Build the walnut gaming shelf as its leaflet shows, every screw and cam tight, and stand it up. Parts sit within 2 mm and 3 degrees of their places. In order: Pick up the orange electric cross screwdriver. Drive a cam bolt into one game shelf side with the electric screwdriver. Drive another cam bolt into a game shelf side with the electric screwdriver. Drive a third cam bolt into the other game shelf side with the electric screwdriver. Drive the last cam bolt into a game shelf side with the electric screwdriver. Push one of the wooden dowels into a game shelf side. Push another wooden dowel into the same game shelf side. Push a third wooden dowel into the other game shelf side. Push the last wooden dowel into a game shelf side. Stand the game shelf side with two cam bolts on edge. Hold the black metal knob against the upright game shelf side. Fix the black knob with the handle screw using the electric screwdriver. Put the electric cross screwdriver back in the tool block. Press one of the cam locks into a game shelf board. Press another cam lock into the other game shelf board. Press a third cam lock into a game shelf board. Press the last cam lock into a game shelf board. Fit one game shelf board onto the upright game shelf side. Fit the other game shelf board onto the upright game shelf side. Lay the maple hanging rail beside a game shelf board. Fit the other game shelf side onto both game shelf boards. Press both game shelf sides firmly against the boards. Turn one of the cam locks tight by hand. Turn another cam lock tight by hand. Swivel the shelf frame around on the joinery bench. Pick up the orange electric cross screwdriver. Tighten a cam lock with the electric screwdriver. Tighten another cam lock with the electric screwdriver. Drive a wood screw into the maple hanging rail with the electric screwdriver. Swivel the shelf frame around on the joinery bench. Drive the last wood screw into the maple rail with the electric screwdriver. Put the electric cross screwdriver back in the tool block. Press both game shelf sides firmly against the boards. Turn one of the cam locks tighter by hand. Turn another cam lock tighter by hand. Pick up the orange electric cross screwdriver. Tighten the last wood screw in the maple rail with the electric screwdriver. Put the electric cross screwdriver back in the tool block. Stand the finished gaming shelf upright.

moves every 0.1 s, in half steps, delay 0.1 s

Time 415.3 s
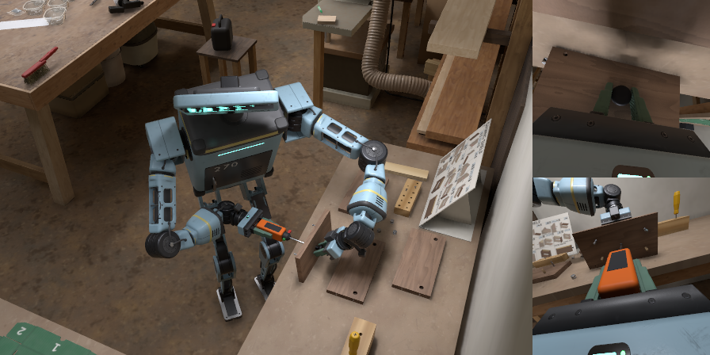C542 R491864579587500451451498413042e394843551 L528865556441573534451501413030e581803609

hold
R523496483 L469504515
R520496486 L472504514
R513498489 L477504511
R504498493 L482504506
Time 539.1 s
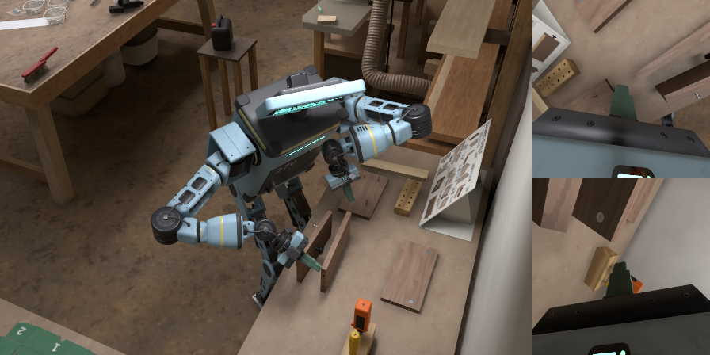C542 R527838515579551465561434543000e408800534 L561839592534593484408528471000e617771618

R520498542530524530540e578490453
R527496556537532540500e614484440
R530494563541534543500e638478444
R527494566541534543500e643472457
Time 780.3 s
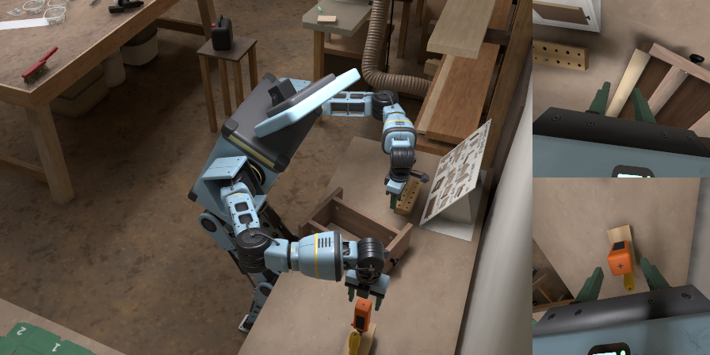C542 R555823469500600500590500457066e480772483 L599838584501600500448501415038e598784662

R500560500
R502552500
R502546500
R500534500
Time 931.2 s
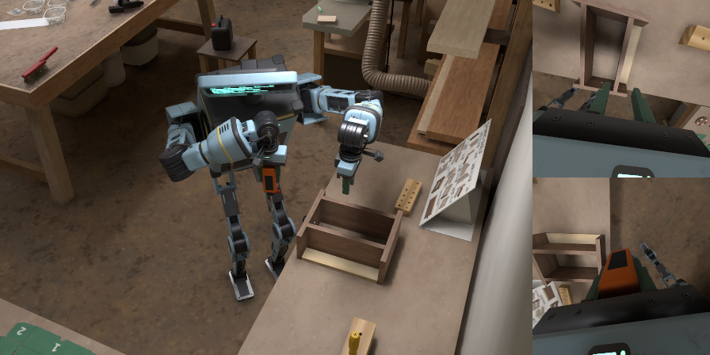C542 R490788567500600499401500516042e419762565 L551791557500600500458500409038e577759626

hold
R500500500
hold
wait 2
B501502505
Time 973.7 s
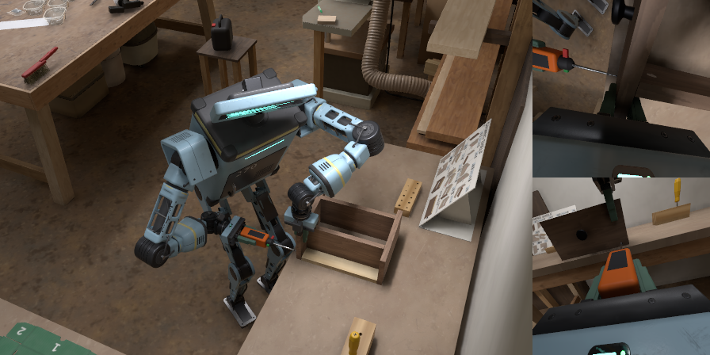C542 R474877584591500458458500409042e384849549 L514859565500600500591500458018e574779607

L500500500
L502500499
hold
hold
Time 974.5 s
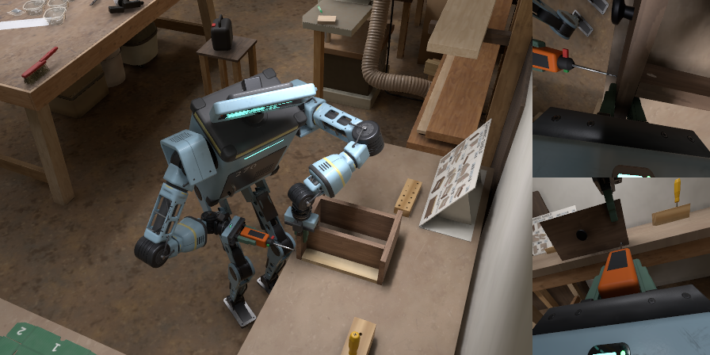C542 R474877584591499458458500409042e384849549 L514859564499600500591501458018e575779607

L505500497
R502498499
hold
hold
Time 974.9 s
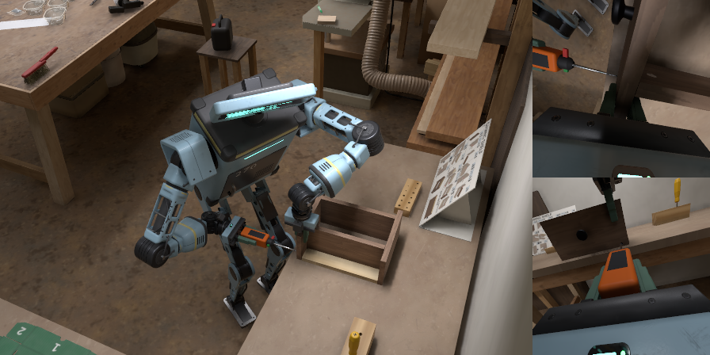C542 R475877584591500458458500409042e384849549 L514859564499600500591501458018e575779607

R501500502
R501502504
hold
hold
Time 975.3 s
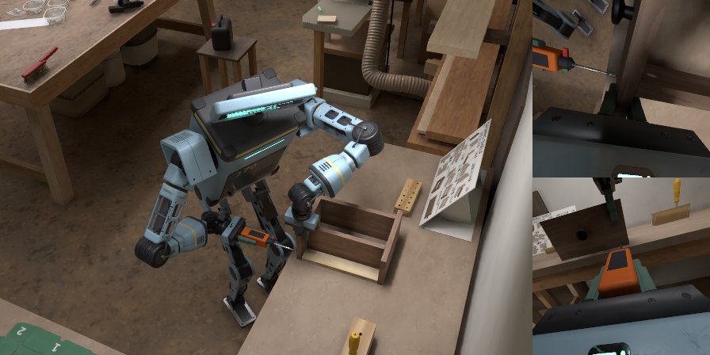C542 R475877584591499458458500409042e384849549 L514859564499600500591501458018e575779607

hold
R504498501
R509498498
R511498497 L502500500
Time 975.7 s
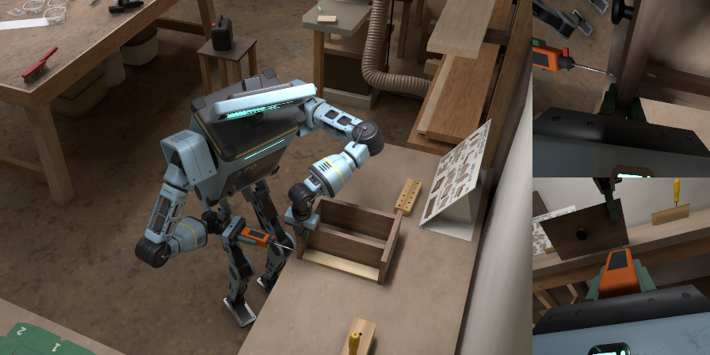C542 R475878584590499457457500410042e384849549 L514859564499600500591501458018e575779607

R514498495 L498500501
R516498494 L493500502
R516496494 L488500505
R516496494
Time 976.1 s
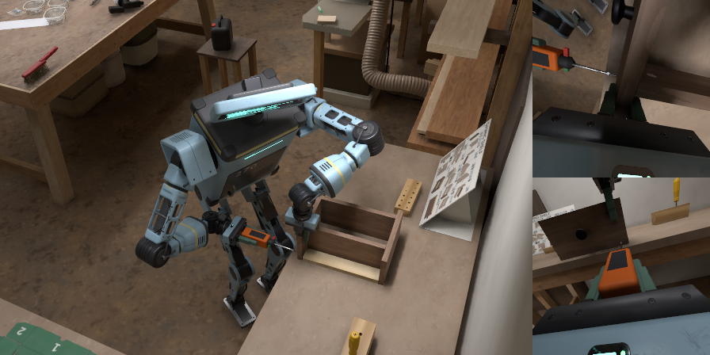C542 R476878584590500457457500410042e385850549 L515859564500600500591500458018e575779607

L486500507
R516496494 L484500506
hold
hold
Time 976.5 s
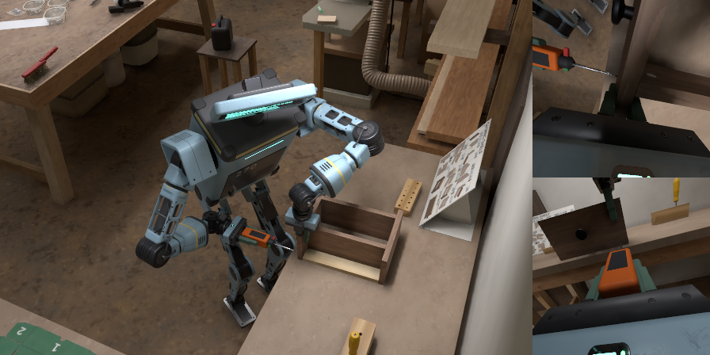C542 R476878584590500457457500410042e385850549 L515859564500600500591500459018e575780607

hold
hold
hold
hold
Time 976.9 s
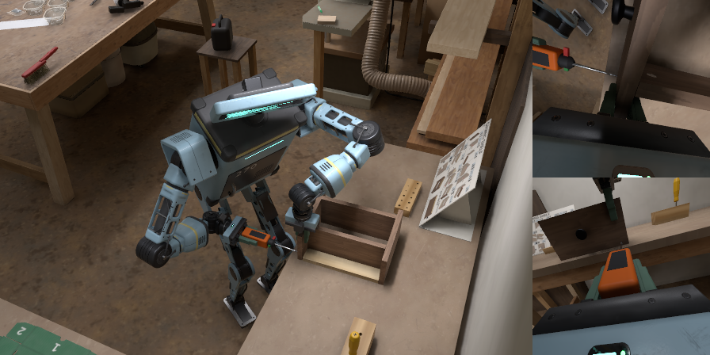C542 R476878584590500457457500410042e385850549 L515859564500600500591500459018e575780607

hold
hold
hold
hold
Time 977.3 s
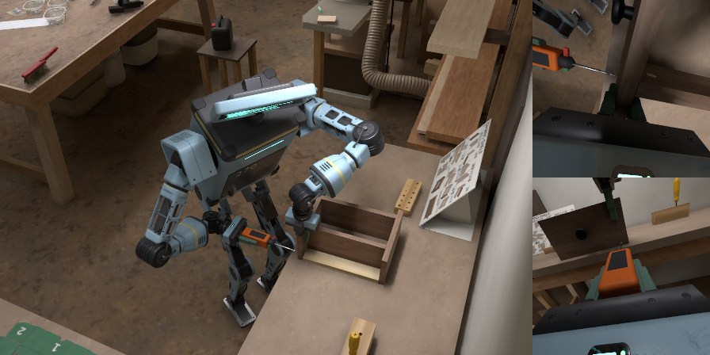C542 R476878584590500457457500410042e385850549 L515859564500600500591500459018e575780607

hold
hold
hold
hold
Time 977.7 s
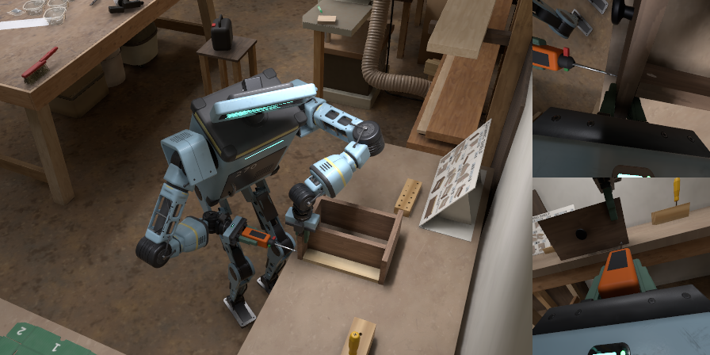C542 R476878584590500457457500410042e385850549 L515859564500600500591500459018e575780607

R512496495 L488500505
R509494496 L491500504
R504494499 L496500501
R499494504 L498500500
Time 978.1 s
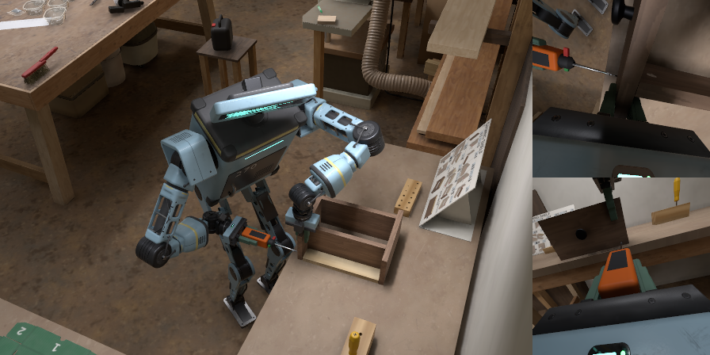C542 R476878584590500457457500410042e384849549 L515859564500600500591500458018e575780607

R495494505
R495496505
hold
hold
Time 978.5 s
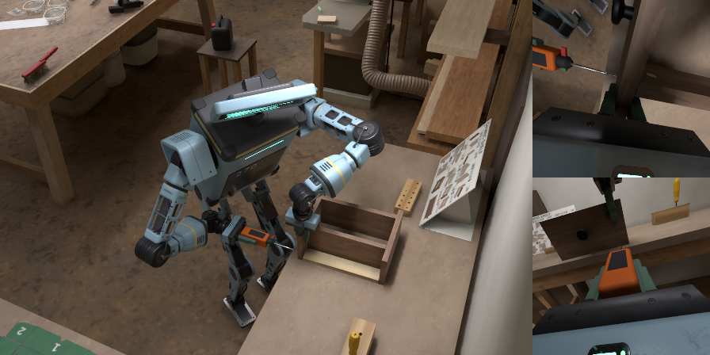C542 R475877585590500457457500410042e384849550 L515859564500600500591501458018e575780607

R500498498
R502498499 L496500501
R507498498 L493500502
R509498496 L491500504
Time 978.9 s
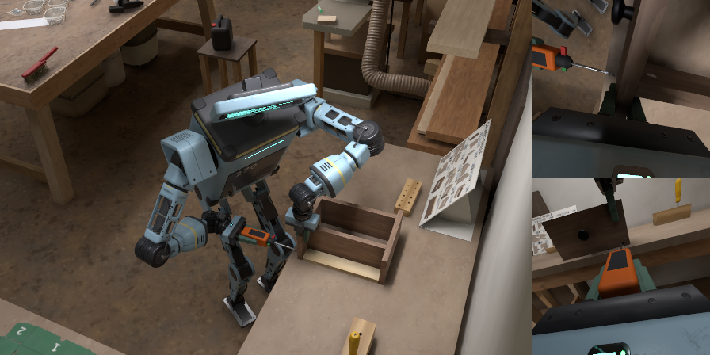C542 R475877585591499458458500409042e384849549 L515859564500600500591501458018e575780607

R508500494 L489500503
R507498496e512502495 L489500503
R507498498 L489500503
hold
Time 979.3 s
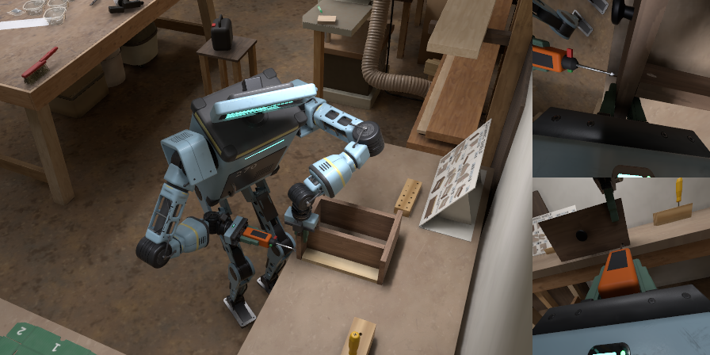C542 R477877584591499458458500409042e385849548 L514859565500600500591501458018e574780607

hold
hold
hold
hold
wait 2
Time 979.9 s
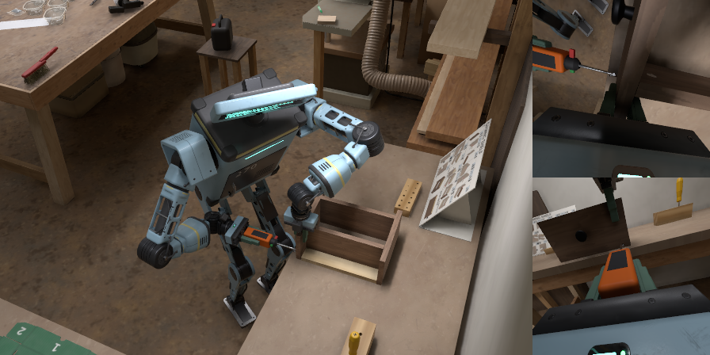C542 R478877583591499458458500409042e386849548 L513859565499600500591501458018e574780607

hold
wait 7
R502498499
R507498496
R512498495
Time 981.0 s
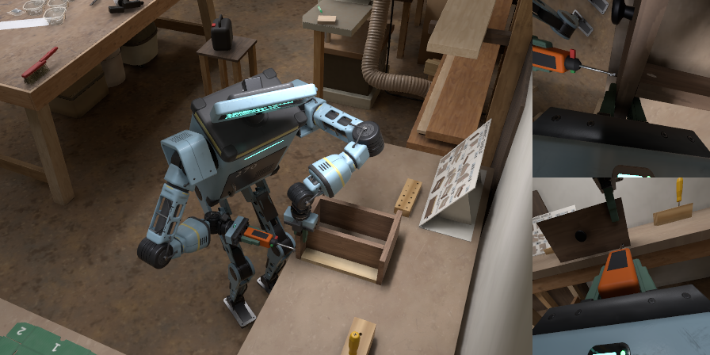C542 R478877583591499458458500409042e386850548 L513859565499600500591501457018e574780607

R514498493
R516498492
R516498492
R516496492
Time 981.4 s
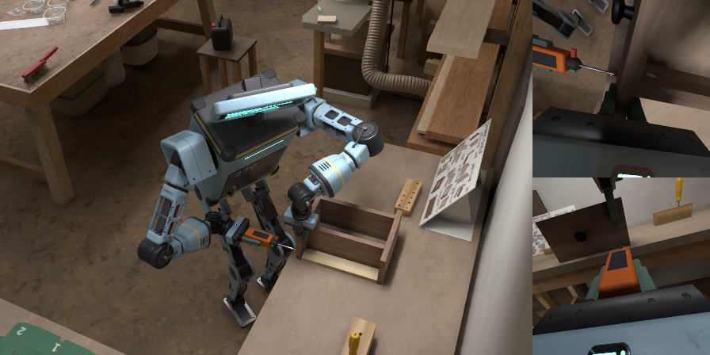C542 R479877583591499458458500409042e386850548 L514859564499600500591500458018e575780607

R519496490
hold
hold
R519494490
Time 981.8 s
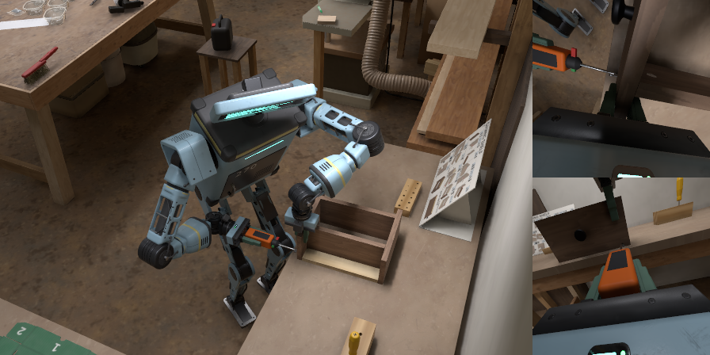C542 R479878583591500458458500409042e387850548 L514859564499600500591500459018e575780607

R519494490
hold
R519494490
hold
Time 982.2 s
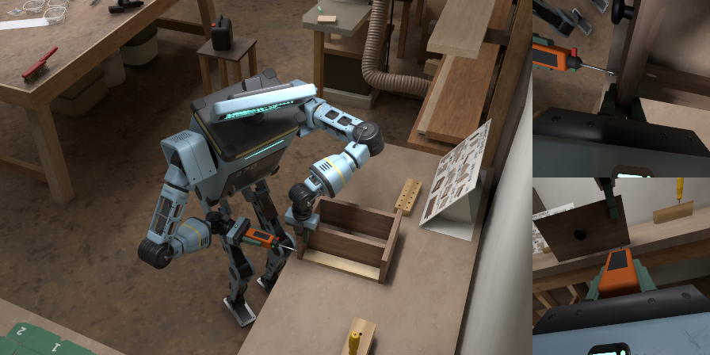C542 R479878583591501458458500409042e387850548 L514859564499600500591500459018e575780607

R521492489
hold
hold
hold
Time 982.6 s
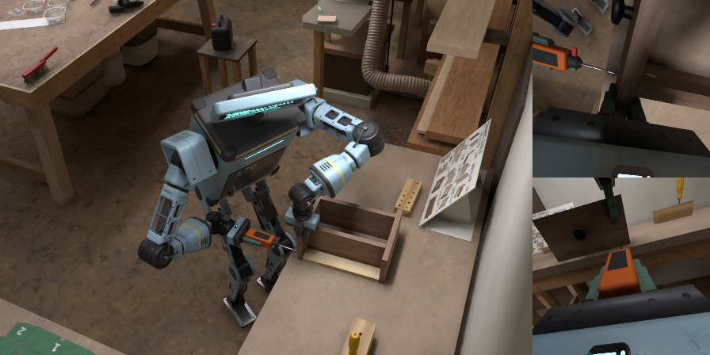C542 R479878583591501458458500409042e387850548 L515859564500600500592500460018e575780607

hold
hold
hold
hold
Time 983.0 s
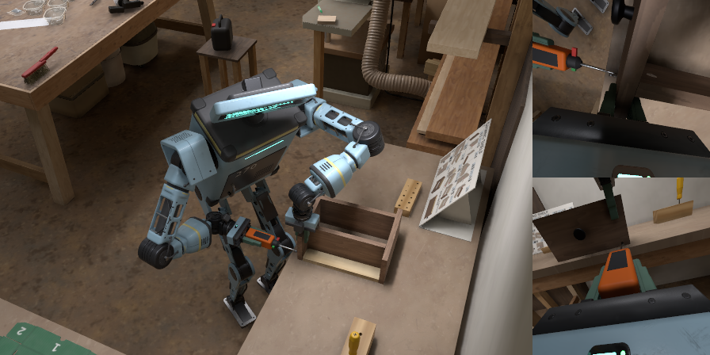C542 R479878583591501458458500409042e387850548 L515859564500600500592500460018e575780607

hold
hold
hold
hold
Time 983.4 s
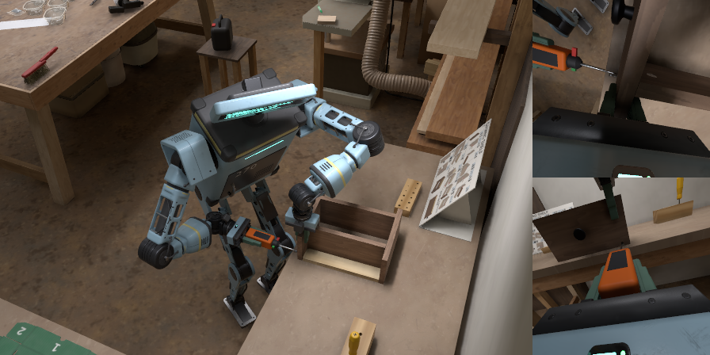C542 R479878583591501458458500409042e387850548 L515859564500600500592500460018e575780607

hold
hold
hold
hold
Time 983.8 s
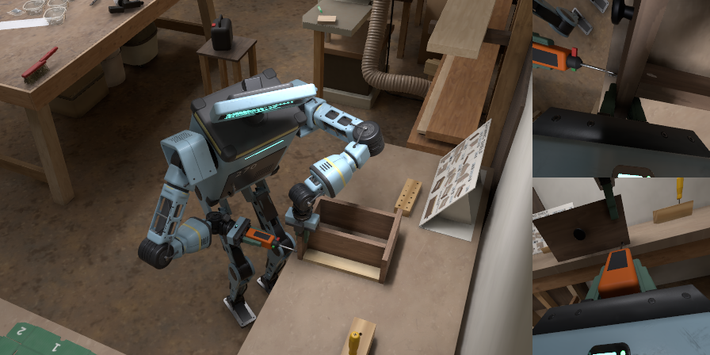C542 R480878583591501458458500409042e387850548 L515859564500600500592500460018e575780607

hold
hold
hold
hold
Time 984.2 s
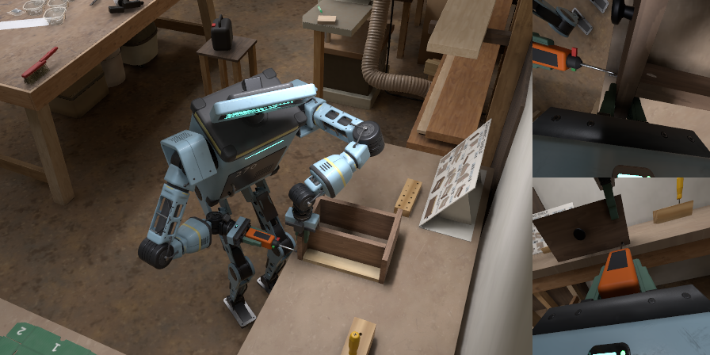C542 R480878583591501458458500409042e387850548 L515859564500600500592500460018e575780607

hold
hold
hold
hold
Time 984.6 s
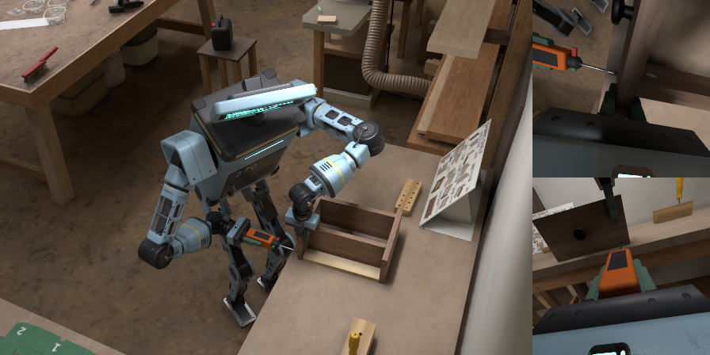C542 R480878583591501458458500409042e387850548 L515859564500600500592500460018e575780607

hold
hold
hold
hold
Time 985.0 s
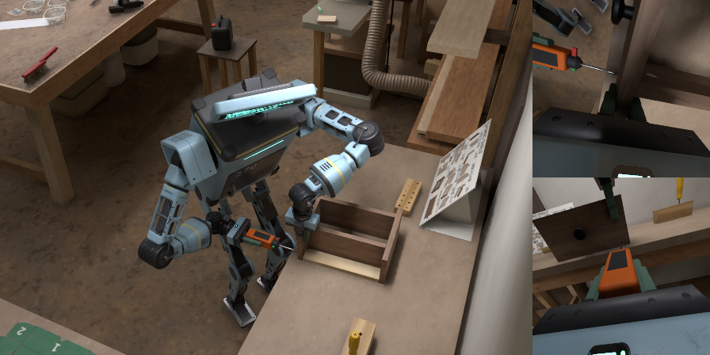C542 R480878583591501458458500409042e387850548 L515859564500600500592500460018e575780607

hold
hold
hold
hold
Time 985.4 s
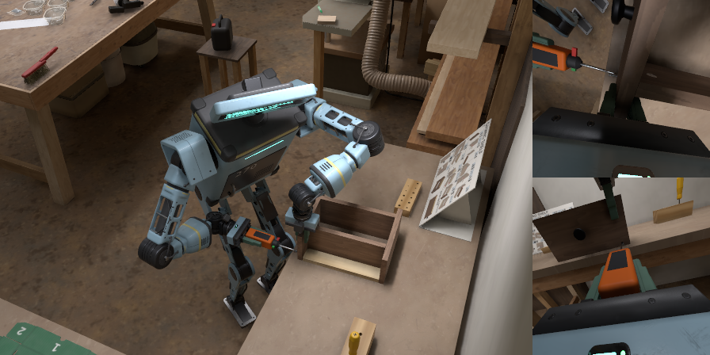C542 R480878583591501458458500409042e387850548 L515859564500600500592500460018e575780607

hold
hold
hold
hold
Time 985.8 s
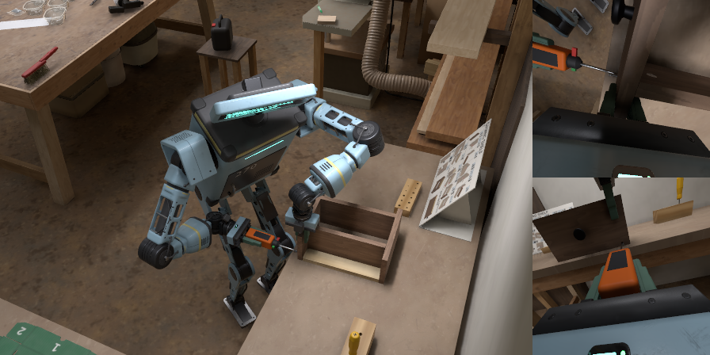C542 R480878583591501458458500409042e387850548 L515859564500600500592500460018e575780607

hold
hold
hold
hold
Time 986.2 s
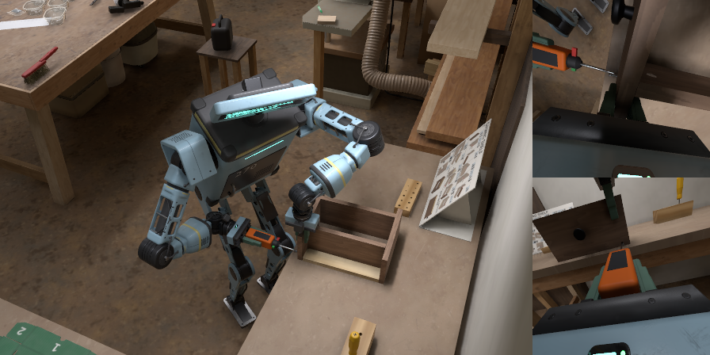C542 R480878583591501457457500409042e387850548 L515859564500600500592500460018e575780607

hold
hold
hold
hold
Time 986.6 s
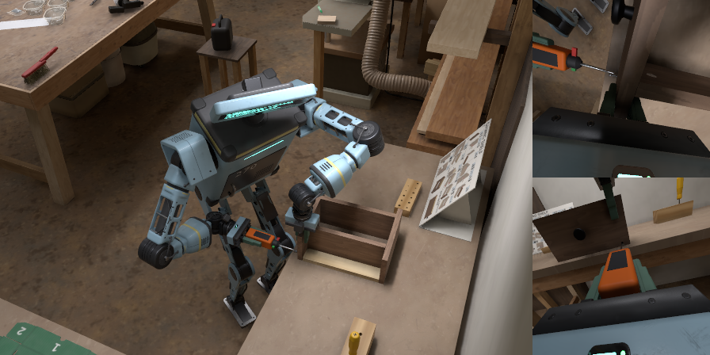C542 R480878583591501458458500409042e387850548 L515859564500600500592500460018e575780607

hold
hold
hold
hold
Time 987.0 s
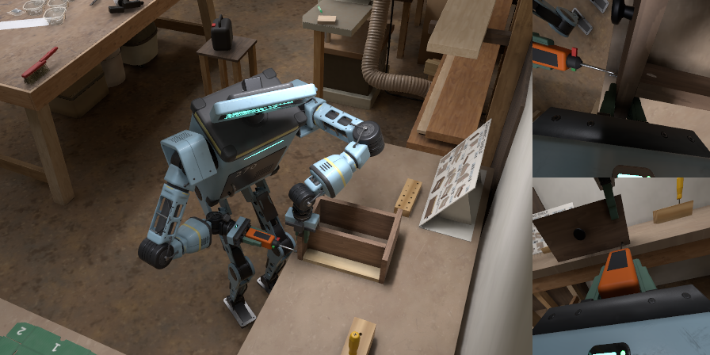C542 R480878583591501457457500409042e387850548 L515859564500600500592500460018e575780607

hold
hold
hold
hold
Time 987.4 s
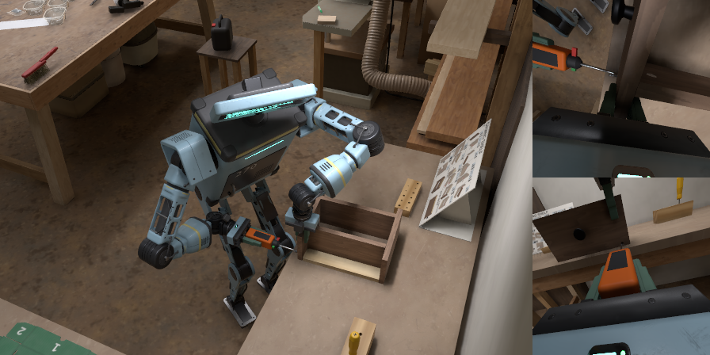C542 R480878583591501457457500409042e387850548 L515859564500600500592500460018e575780607

hold
hold
hold
hold
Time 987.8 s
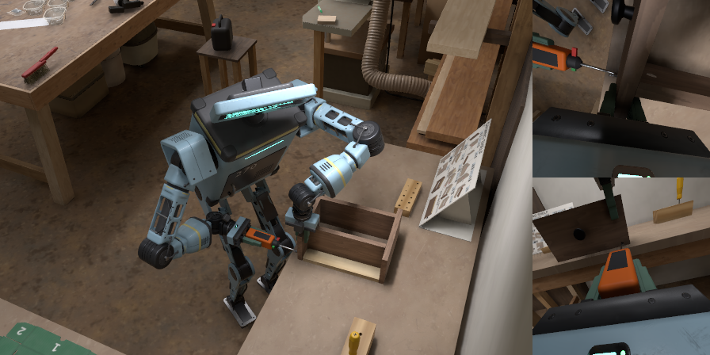C542 R480878583591501457457500409042e387850548 L515859564500600500592500460018e575780607

hold
hold
hold
hold
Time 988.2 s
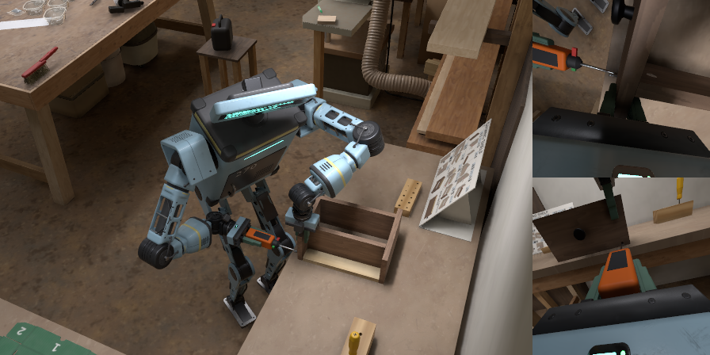C542 R480878583591501457457500409042e387850548 L515859564500600500592500460018e575780607

hold
hold
hold
hold
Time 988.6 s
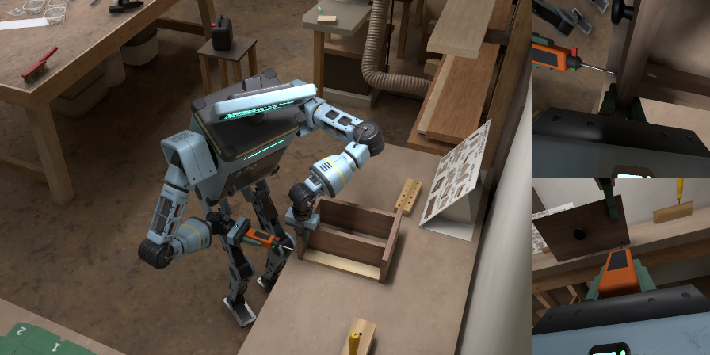C542 R480878583591501458458500409042e387850548 L515859564500600500592500460018e575780607

hold
hold
hold
hold
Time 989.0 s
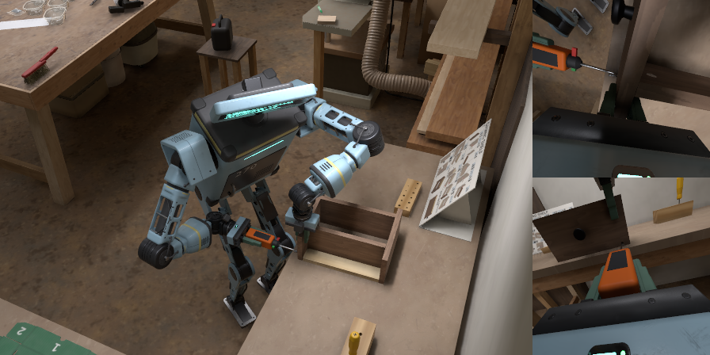C542 R480878583591501457457500409042e387850548 L515859564500600500592500460018e575780607

hold
hold
hold
hold
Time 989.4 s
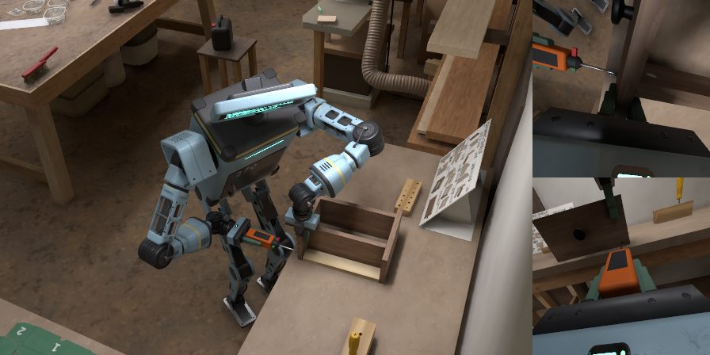C542 R480878583590501457457500409042e387850548 L515859564500600500592500460018e575780607

hold
hold
hold
hold
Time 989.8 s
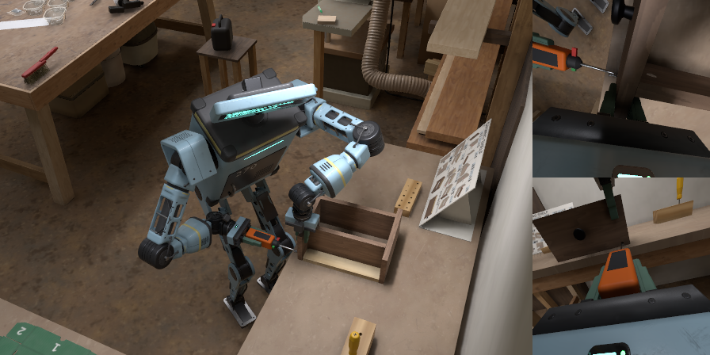C542 R480878582590501457457500409042e387850548 L515859564500600500592500460018e575780607

hold
hold
hold
hold
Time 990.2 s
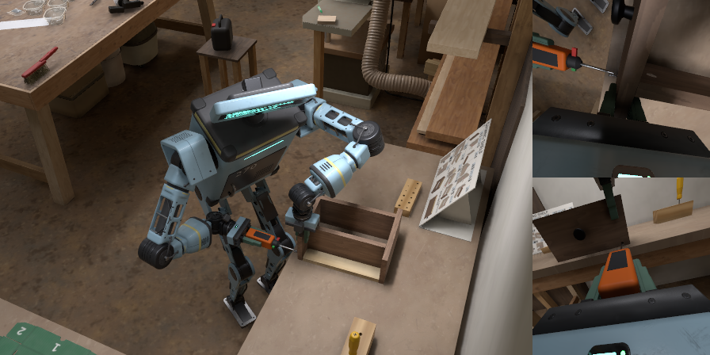C542 R480878582590501457457500409042e387850548 L515859564500600500592500460018e575780607

hold
hold
hold
hold
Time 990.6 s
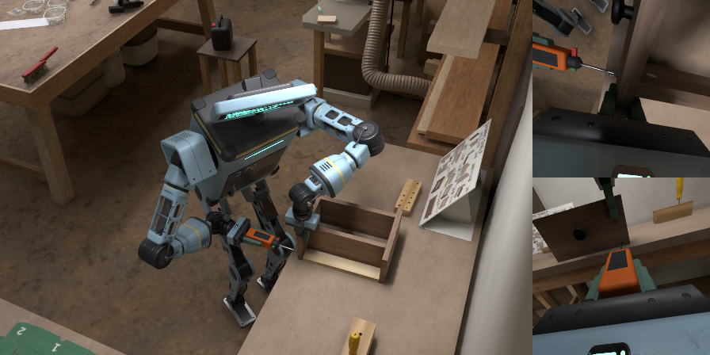C542 R480878582590501457457500410042e387850548 L515859564500600500592500460018e575780607

hold
R518492492
R516492494 L486500507
R514494495 L488500505
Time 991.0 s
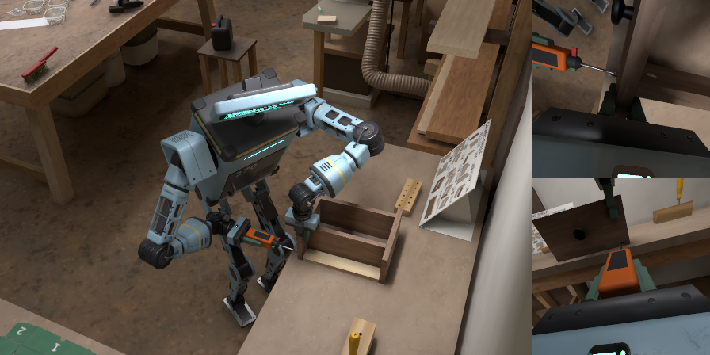C542 R480878583590501457457500410042e387850548 L515859564500600500592500460018e575780607

R511494497 L493500504
R506496500 L495500503
R501498502 L498500501
R499498506499500496500 L500500502
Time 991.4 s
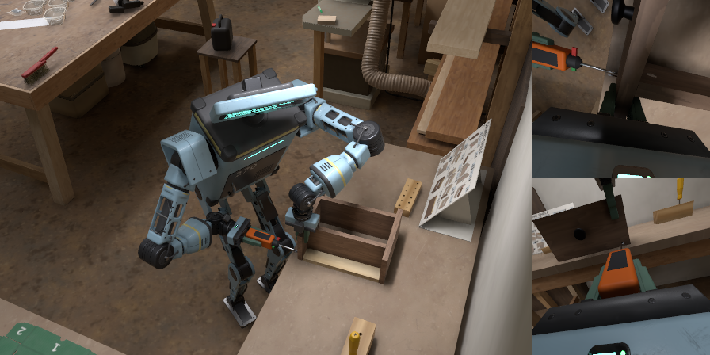C542 R480878583591500458458500409042e387850548 L515859564499600500592500460018e575780607

R492498508
R485498509
R481498510
R477498511
